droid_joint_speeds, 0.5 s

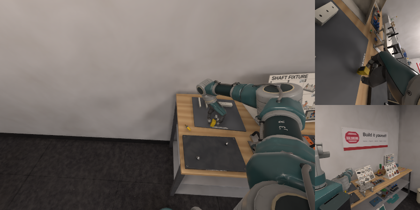R joints 78 58 -110 64 84 -99 132, 427 -492 48, -24 21 -95, -65 -76 0, 19, tips 15 23 125, 16 71 125, 6 43 74, -10 40 67, -21 39 60. Torso joints 822. Base. Head -20 47. Camera 129 -33 663, 64 -23 -73, -34 -94 0

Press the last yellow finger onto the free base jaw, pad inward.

[-0.01, -0.01, 0.00, -0.01, 0.00, 0.00, 0.00, 0.84, 0.000, 0.010, 0.002, 0.000, -0.004, 0.002, 0.000, 0.000, 0.000, 0.000, 0.000, 0.000, 0.000, 0.000, 0.000, 0.000, 0.000, 0.000, 0.000, 0.00, 0.00]
